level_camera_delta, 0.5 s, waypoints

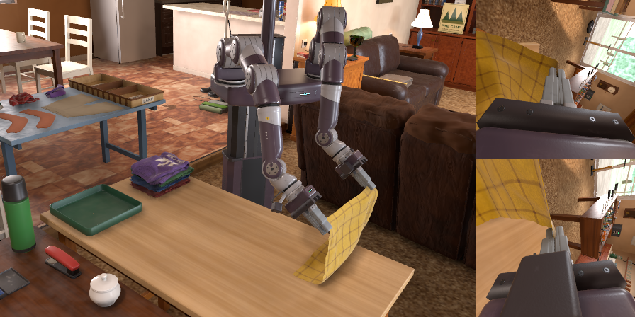R 280 692 1103, 66 59 -46, 47 -81 -36, 5. L 476 684 1362, 65 59 -48, 47 -81 -35, 2. Base. Camera 1711, 2 40 91, 100 -5 0

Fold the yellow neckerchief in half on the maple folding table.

R520525489498501498495 L518525486498500498498 B500500500
